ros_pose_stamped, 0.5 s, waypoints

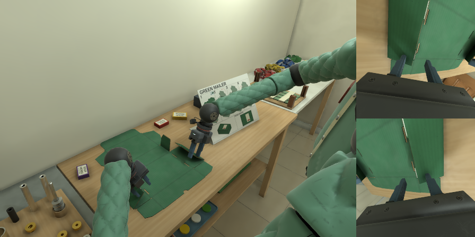R 604 -186 60, 8 38 -92, -19 -90 -39, 50. L 666 104 61, -8 -38 -92, -18 -90 39, 50. Base. Camera 211 551 770, 47 -71 -53, -83 -56 2
right_pose: {position: {x: 0.6035, y: -0.1861, z: 0.0599}, orientation: {x: -0.975, y: 0.101, z: -0.018, w: 0.199}}
right_gripper: {position: 0.0503}
left_pose: {position: {x: 0.6661, y: 0.1041, z: 0.0606}, orientation: {x: 0.975, y: -0.098, z: -0.023, w: 0.199}}
left_gripper: {position: 0.0498}
base: {forward: 0.0000, left: 0.0000, turn_left: 0.000}

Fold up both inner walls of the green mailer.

right_pose: {position: {x: 0.6010, y: -0.1785, z: 0.0408}, orientation: {x: -0.971, y: 0.100, z: -0.023, w: 0.214}}
left_pose: {position: {x: 0.6592, y: 0.0971, z: 0.0411}, orientation: {x: 0.971, y: -0.099, z: -0.023, w: 0.216}}
base: {forward: -0.0001, left: 0.0000, turn_left: 0.000}
